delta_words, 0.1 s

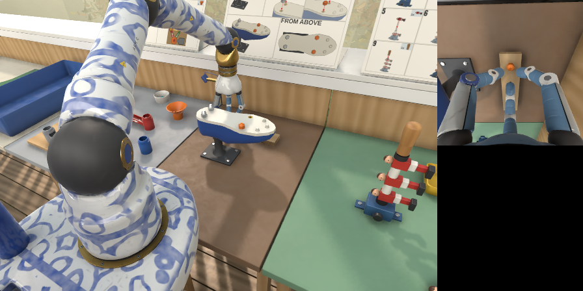R 0 518 844, -2 100 1, 87 1 49, 25, tips 0 -21 146, 18 10 146, -18 10 147. Base. Camera 589, -4 61 79, 100 7 0

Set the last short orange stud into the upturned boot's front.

R right 1 down 15 close 1t500500500i500500500m500500500 B500500500
